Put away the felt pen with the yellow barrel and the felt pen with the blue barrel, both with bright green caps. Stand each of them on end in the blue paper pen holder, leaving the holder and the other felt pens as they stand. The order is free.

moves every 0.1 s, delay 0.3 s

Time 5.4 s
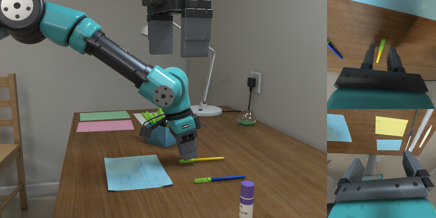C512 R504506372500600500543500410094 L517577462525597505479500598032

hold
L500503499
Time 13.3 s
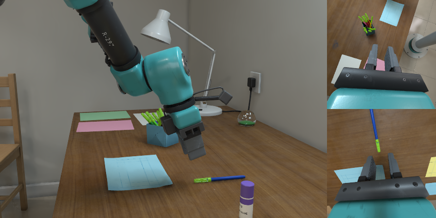C512 R517565427531595506522499402031 L452505541539563433410510457020

R500500500
R501501500
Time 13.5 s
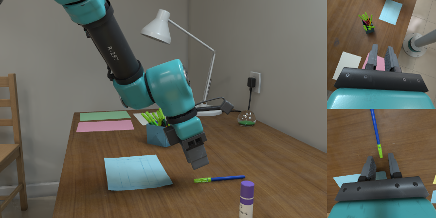C512 R519570428533594507520500402031 L448501545539563433410509457020

R506508502 L500500500
R511515504500499500500
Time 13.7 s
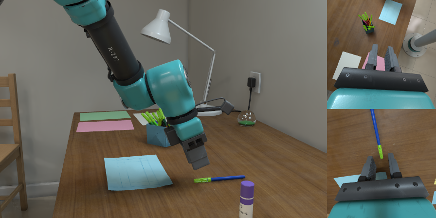C512 R519570429533594507520500402031 L449501545538563433410509457020

R510519504
R506519503
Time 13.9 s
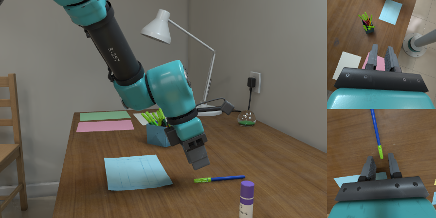C512 R519570429533594507520500402031 L449501545538563433410509457020

R503518501
R501513500
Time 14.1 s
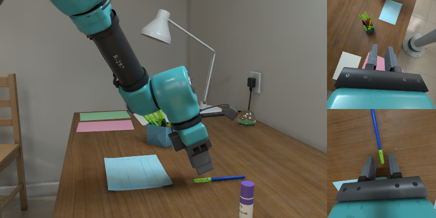C512 R522574430533594507521500402031 L449501545538563433410509457020

R500507500
hold
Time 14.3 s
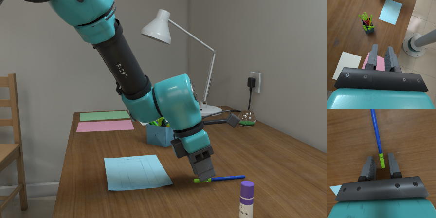C512 R523578430533594507521500402031 L449501545538563433410509457020

hold
R500503500500500500469
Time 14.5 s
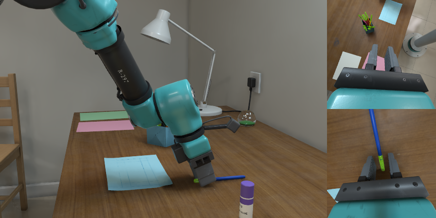C512 R523580430533594507521500402031 L449501545538563433410509457020

hold
hold
hold
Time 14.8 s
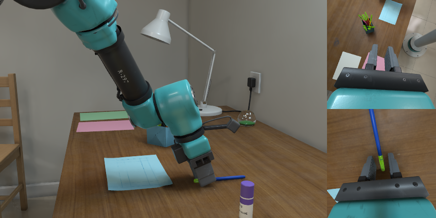C512 R523580430533594507521500402031 L449501545538563433410509457020

L500500500
hold
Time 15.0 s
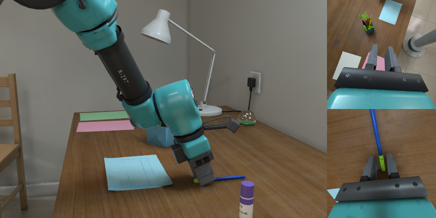C512 R523580431533594508521501402021 L448501545539563433410509457020

R500495500498498500500
R499483502495495500500
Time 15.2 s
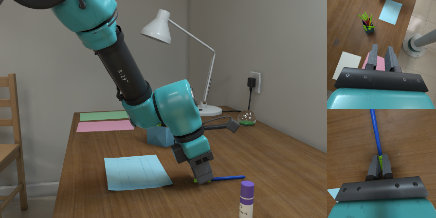C512 R523580430533594508521501402008 L448501545538563433410509457020

R498473504492491499500 L500500500
R496472506490488500500
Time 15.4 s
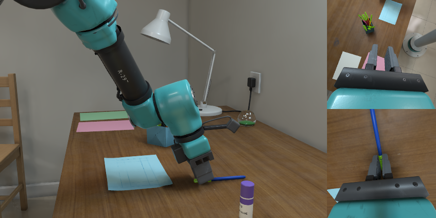C512 R523580430533594508521501402008 L448501545538563433410509457020

R495474508488486500500
R495476510488486500500
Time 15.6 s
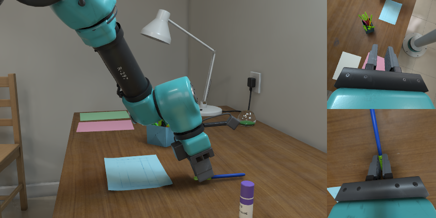C512 R523577430533594506524497403008 L449501545538563433410509457020

R494478512488486501500
R493479514488487501500
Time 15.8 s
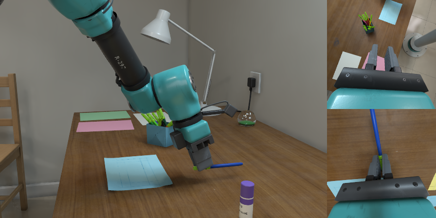C512 R522571432533594502533490406008 L449501545538563433410509457020

R492479516488487500500
R491480517488486500500
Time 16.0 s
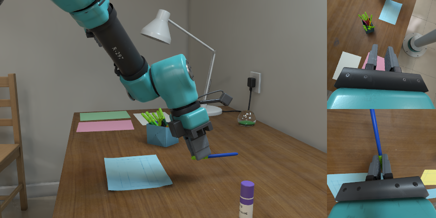C512 R521566434533594497543482411008 L449501545538563433410509457020

R491481518488486500500
R491482520488486500500
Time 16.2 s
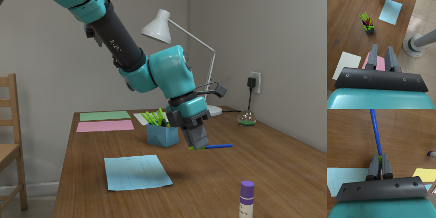C512 R520561437533594492552474418008 L449501545538563433410509457020

R490482521488486500500
R489483522489486500500
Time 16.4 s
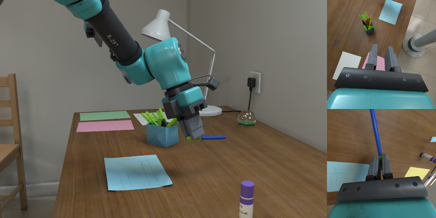C512 R518557440534593487560467427008 L449501545538563433410509457020

R489484522489486500500
R490485523488487500500
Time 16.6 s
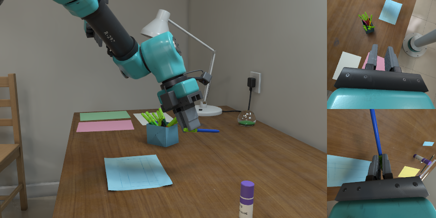C512 R516553445536592482567461437008 L449501545538563433410509457020

R489486524488487500500
R489488524488486500500
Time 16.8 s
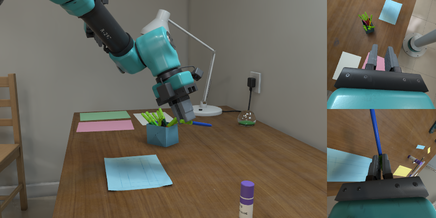C512 R513549449538590478574456448008 L449501545538563433410509457020

R489487524488486500500
R489489524488486500500
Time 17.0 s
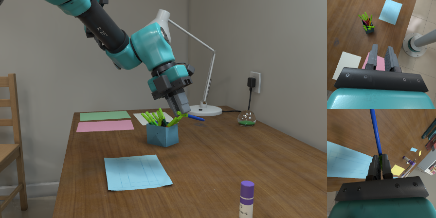C512 R511546454540588474578452460008 L449501545538563433410509457020

R489490524489486500500
R490492524488486500500
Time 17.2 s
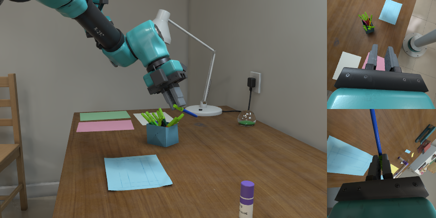C512 R509543460543585471582449473008 L449501545538563433410509457020

R490492523488486500500
R490494522488486500500
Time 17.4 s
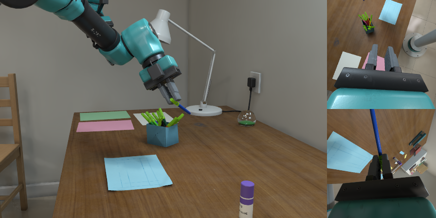C512 R506540465546583468584448487008 L449501545538563433410509457020

R491495520489486499500
R491496521489486500500
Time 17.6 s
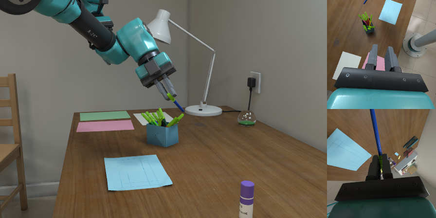C512 R504538470550580466585447500008 L449501545538563433410509457020

R492497519488486500500
R493498519488486500500
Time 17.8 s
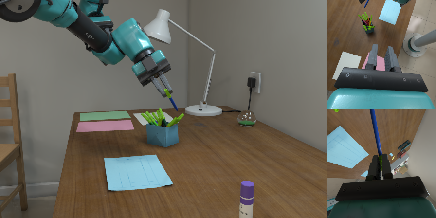C512 R502537475553577464584448514008 L449501545538563433410509457020

R493499517488486500500
R494501515488486500500
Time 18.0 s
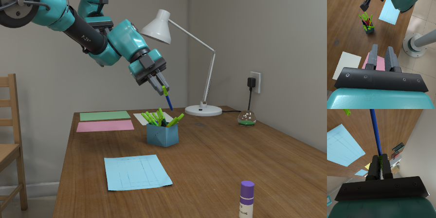C512 R500536479557574464582450527008 L449501545538563433410509457020

R496503513489486500500
R496504511489486500500
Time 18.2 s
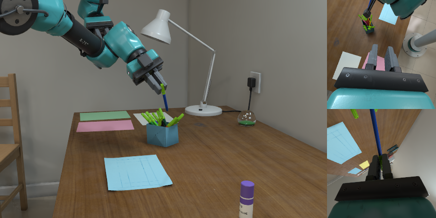C512 R498535483561570464578453540008 L449501545538563433410509457020

R497506509488486500500
R498507507489486500500
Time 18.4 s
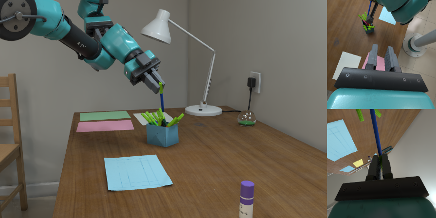C512 R497536487565567464573458553008 L449501545538563433410509457020

R500505505491489500500
R500502502
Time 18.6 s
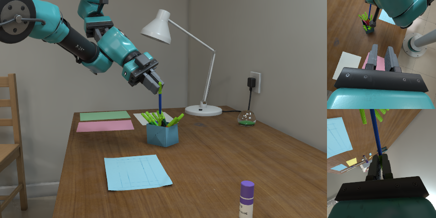C512 R496536489569564466567463564008 L449501545538563433410509457020

hold
hold
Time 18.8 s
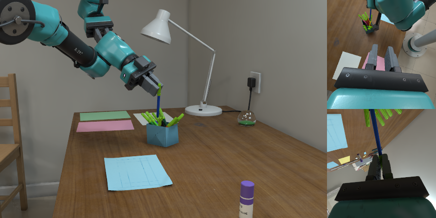C512 R495538491572561468560469574008 L449502545538563433410509457020

R498510502
R496521505
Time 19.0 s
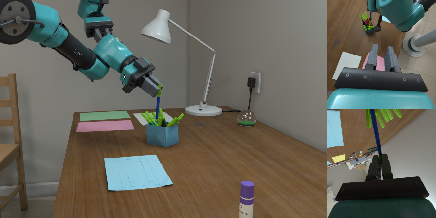C512 R495539491574560468556472578008 L449501545538563433410509457020

R496525508
R497522509
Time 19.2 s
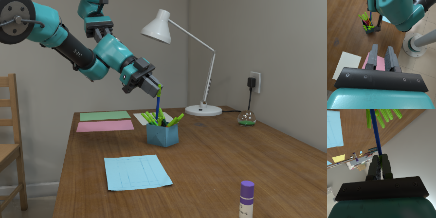C512 R495539491574560468556471577008 L449501545538563433410509457020

R497520509
R498518508
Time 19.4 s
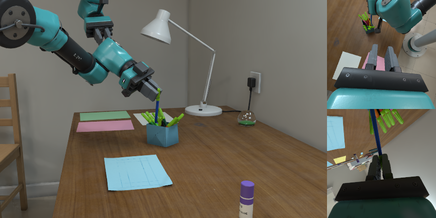C512 R495543492573560468557471577008 L449501545538563433410509457020

R498516507
R499512505
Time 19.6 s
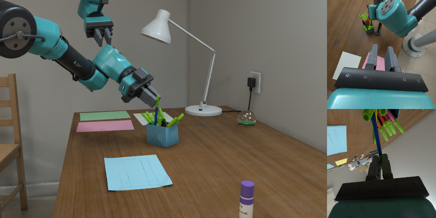C512 R494548494573560468557472577008 L449501545538563433410509457020

R499506503
R500502501500500500513
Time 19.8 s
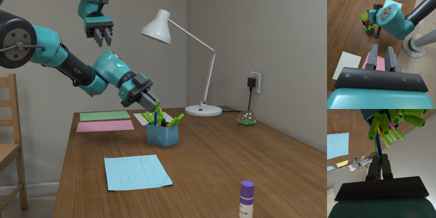C512 R493552496573560468557471577008 L449501545538563433410509457020

hold
hold
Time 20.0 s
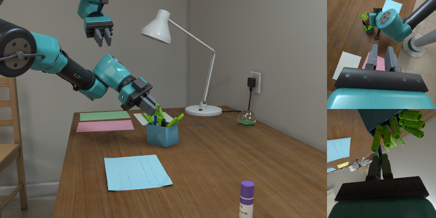C512 R493555497573560468557471577008 L449501545538563433410509457020

hold
hold
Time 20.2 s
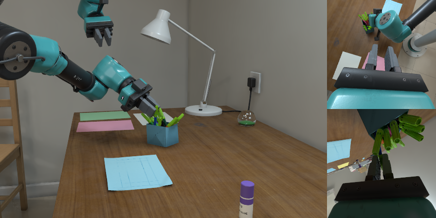C512 R493555498573560468557471577014 L449501545538563433410509457020

hold
R496489501
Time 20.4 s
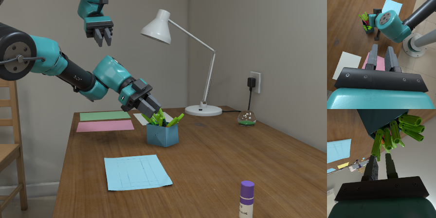C512 R493555498573560468557471577021 L449501545538563433410509457020

R493476503
R489466505
R487464506
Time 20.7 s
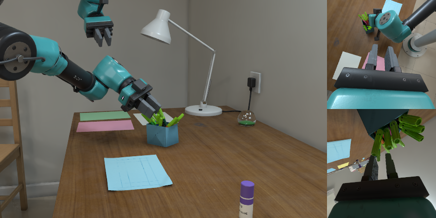C512 R493555498573560468557472577021 L449501545538563433410509457020

R484461507
R483461507
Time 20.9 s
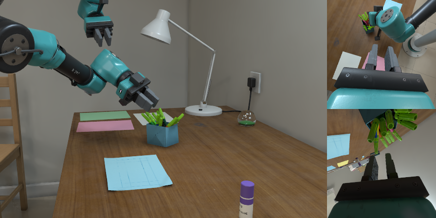C512 R491549498573560468557471577021 L449501545538563433410509457020

R483462506
R484464506
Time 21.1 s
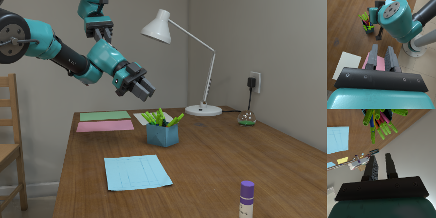C512 R488540500574560469556471577021 L449501545538563433410509457020

R486468506
R488473505
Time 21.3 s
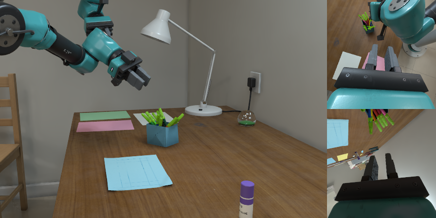C512 R484532502574560469556471577021 L449501545538563433410509457020

R493484503
hold
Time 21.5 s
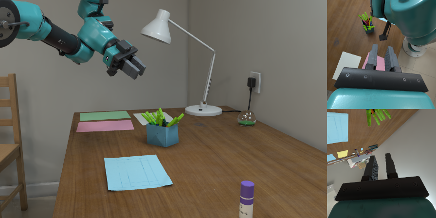C512 R481524503574560469556471577021 L449501545538563433410509457020

hold
hold
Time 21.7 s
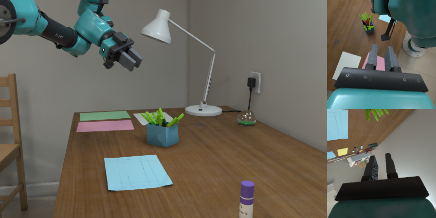C512 R478519504574560469556471577021 L449501545538563433410509457020

R500500500
hold
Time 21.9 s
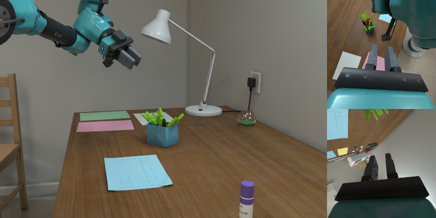C512 R478518504573560468557471577021 L449501545538563433410509457020

hold
hold
